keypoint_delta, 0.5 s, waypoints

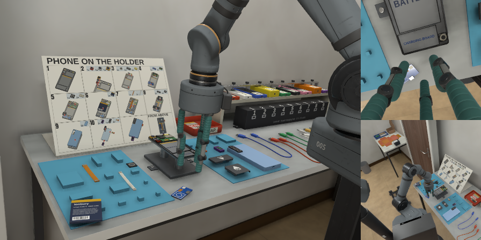R 62 327 711, -1 100 1, 48 -1 88, 42. Base. Camera 390, 3 30 95, 100 -10 0

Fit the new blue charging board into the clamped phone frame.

R495533479499499499504500496 B500500500
